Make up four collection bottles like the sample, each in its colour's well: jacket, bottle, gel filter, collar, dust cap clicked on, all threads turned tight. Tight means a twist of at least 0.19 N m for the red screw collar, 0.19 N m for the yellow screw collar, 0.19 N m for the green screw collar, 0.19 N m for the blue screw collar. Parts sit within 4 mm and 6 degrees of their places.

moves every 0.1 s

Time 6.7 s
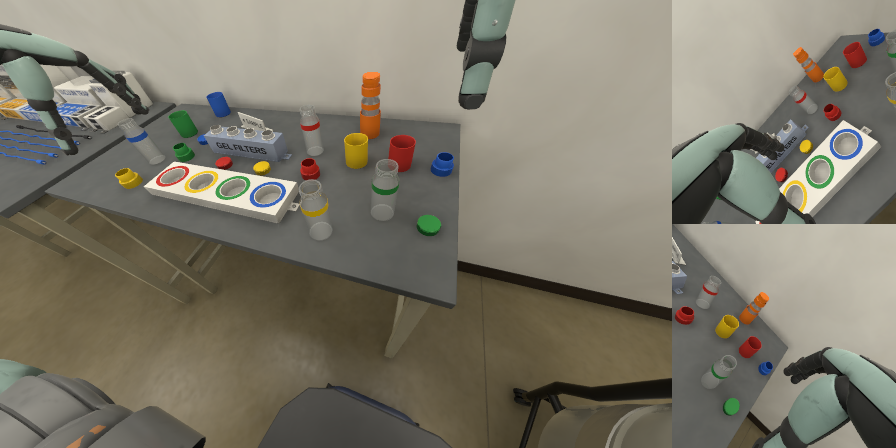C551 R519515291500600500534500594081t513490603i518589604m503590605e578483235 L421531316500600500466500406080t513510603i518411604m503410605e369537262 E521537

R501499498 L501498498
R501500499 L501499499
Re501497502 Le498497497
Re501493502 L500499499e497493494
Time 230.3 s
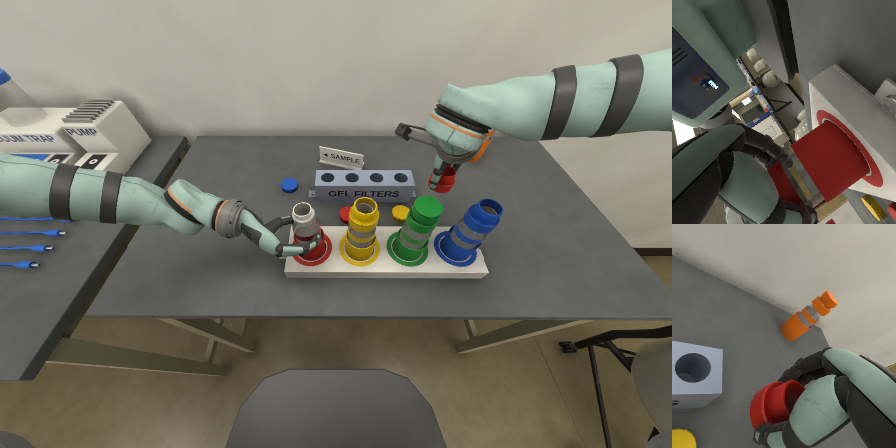C554 R551583336500600500566500575041t513513604i518566605m503568605e596515281 L484588305583529547450500587041t513491605i518438605m503438605e387529276 E500543

R462465494500473500500
R462464492500473500500
R461464490500473501500
R460467488500471501500
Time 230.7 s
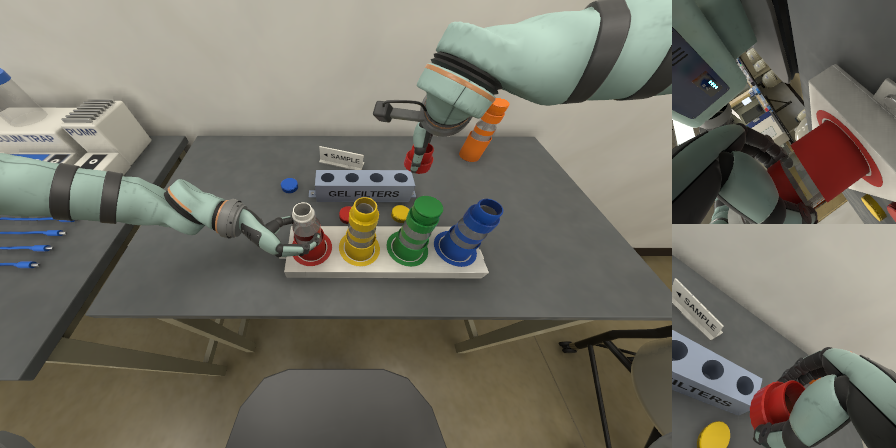C554 R534567333501600500530500595041t513513604i518566605m503568605e594509279 L484588305583529547450500587041t513491605i518438605m503438605e387529276 E500543

R459472486500470501500
R458481483500468501500
R456490480500466501500
R455496477500465501500
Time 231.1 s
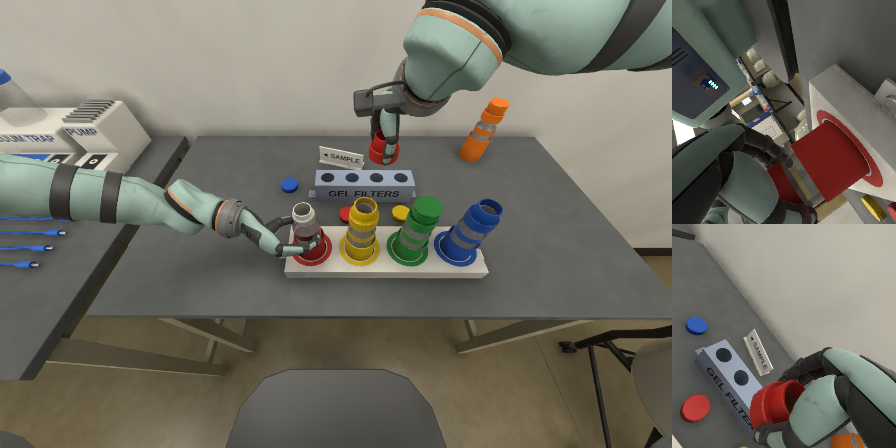C554 R517559327501600500487500599041t513513604i518566605m503568605e590507281 L484588305583529547450500587041t513491605i518438605m503438605e387529276 E500543

R456499474499465501500
R458501471499465501500
R460503469500466501500
R463511469500469501500
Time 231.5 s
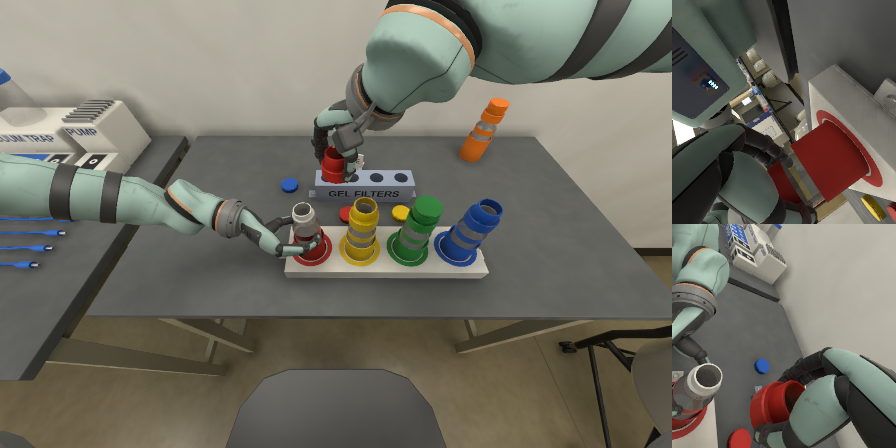C554 R495559314501600501433500574041t513513604i518566605m503568605e584510286 L484588305583529547450500587041t513491605i518438605m503438605e387529276 E500543

R468519472499473501500
R479518480499481501500
R490513488499490501500
R497507494499496500500
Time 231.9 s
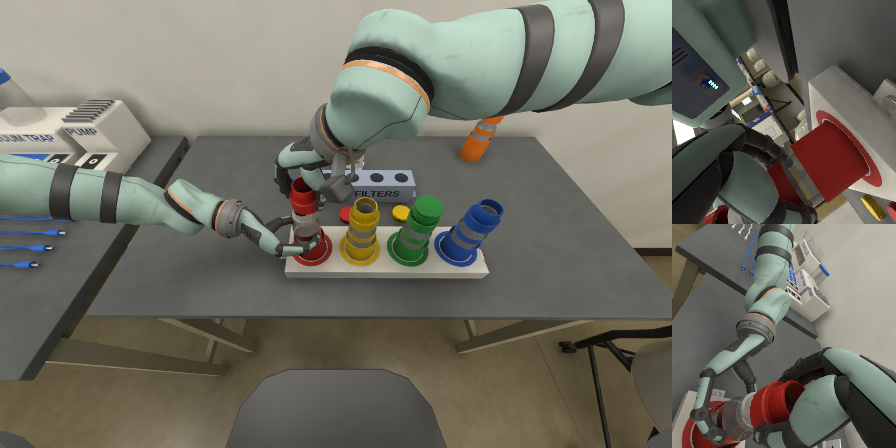C554 R485567305500600500414500551041t513513604i518566605m503568605e579515290 L484588305583529547450500587041t513491605i518438605m503438605e387529276 E500543

hold
R501499499500500501500
hold
hold
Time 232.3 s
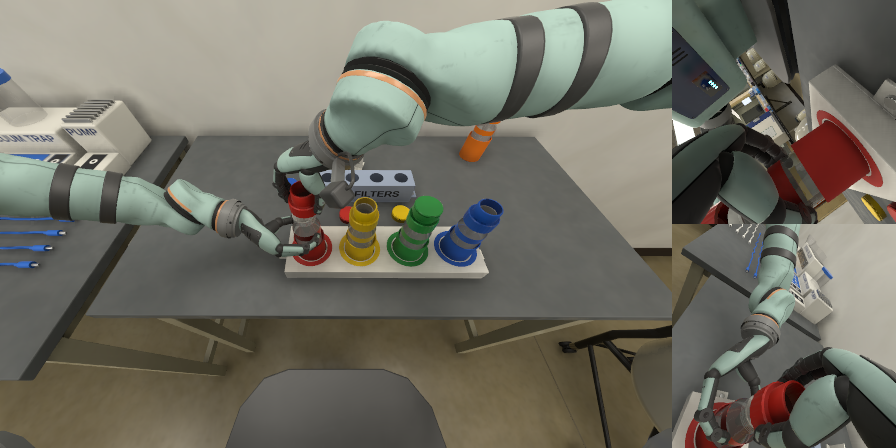C554 R485567305500600500413500550041t513513604i518566605m503568605e579516291 L484588305583529547450500587041t513491605i518438605m503438605e387529276 E500543

R500499499
R499499500
R498501500
R497505500
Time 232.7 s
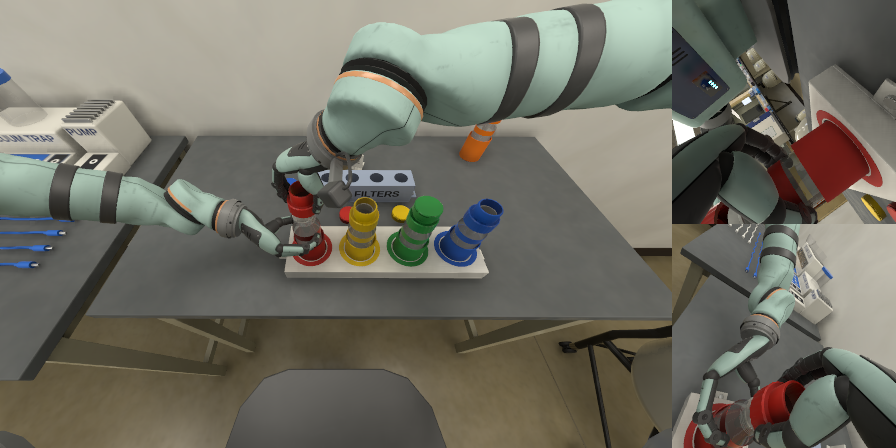C554 R484568305500600500414500550041t513513604i518566605m503568605e578516291 L484588305583529547450500587041t513491605i518438605m503438605e387529276 E500543

R498508500
R500510499
R501511498
R501510498
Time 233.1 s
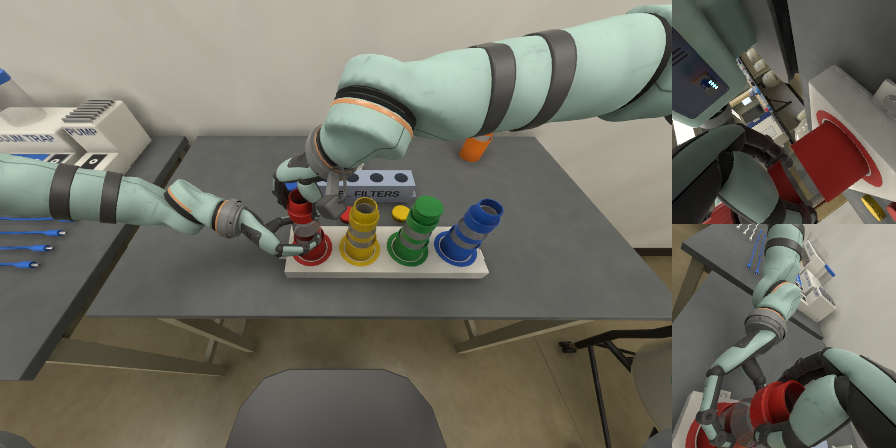C554 R483572305500600500414500550041t513513604i518566605m503568605e578518292 L484588305583529547450500587041t513491605i518438605m503438605e387529276 E500543

R501506499
R501503499
hold
hold
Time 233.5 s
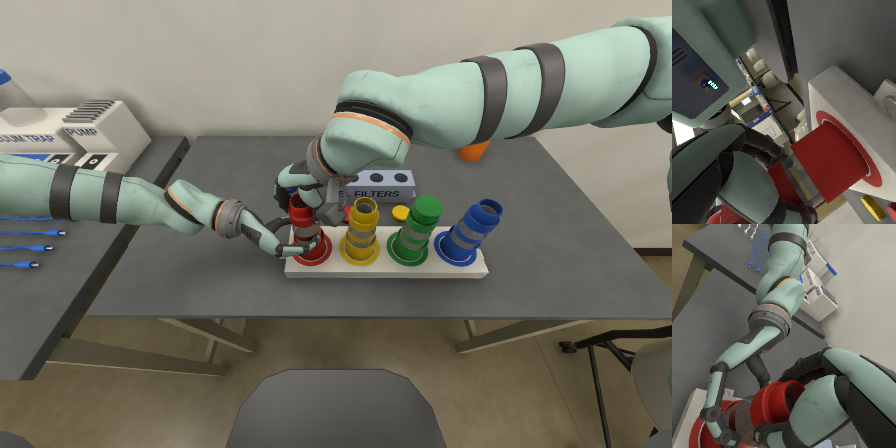C554 R484575305500600500414500550041t513513604i518566605m503567605e577519293 L484588305583529548450500587041t513492605i518438605m503438605e387529276 E500543

hold
R500501500500519500500t504531491i499479495
R500501500500538499500
R499501499500547500500t504530491i499480495m500488497 Lt502465491i499520495m501513496
